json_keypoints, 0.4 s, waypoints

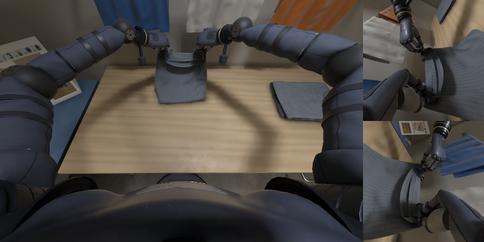R 737 -107 1007, 56 0 -83, 28 94 19, 0, tips 15 42 124, 21 51 126, 2 50 126, -13 47 121, -28 49 109. L 726 97 1005, 55 0 -83, -28 94 -19, 2, tips 13 -38 125, 21 -54 126, 4 -56 127, -13 -47 121, -28 -49 109. Base. Head 0 60. Camera 117 0 1368, 50 0 -87, 0 -100 0
{"right": {"points": [669.2, -107.1, 1106.5, 733.8, -116.6, 1005.3, 739.5, -97.8, 1009.1], "thumb": [14.8, 42.0, 123.6], "index": [21.2, 51.2, 125.9], "middle": [2.2, 49.8, 125.7], "ring": [-12.9, 47.2, 121.2], "little": [-28.0, 49.0, 109.2]}, "left": {"points": [659.4, 96.7, 1104.6, 723.0, 107.3, 1002.8, 729.1, 87.0, 1006.8], "thumb": [13.0, -38.4, 124.5], "index": [21.3, -53.5, 126.2], "middle": [3.7, -56.4, 126.5], "ring": [-12.7, -47.2, 121.4], "little": [-27.9, -49.2, 109.0]}, "base": [0.0, 0.0, 0.000], "head": [0.001, 1.049]}

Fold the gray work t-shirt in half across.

{"right": {"points": [668.6, -107.0, 1064.9, 733.3, -116.5, 963.8, 738.9, -97.7, 967.6], "thumb": [19.1, 72.0, 107.9], "index": [18.7, 31.4, 117.2], "middle": [4.7, 41.5, 120.7], "ring": [-12.8, 47.1, 121.1], "little": [-27.7, 49.6, 109.1]}, "left": {"points": [658.7, 96.8, 1063.4, 722.5, 106.9, 961.7, 728.3, 87.7, 965.6], "thumb": [19.4, -72.0, 107.5], "index": [19.2, -32.9, 116.7], "middle": [4.6, -44.9, 120.7], "ring": [-12.6, -47.4, 122.0]}}
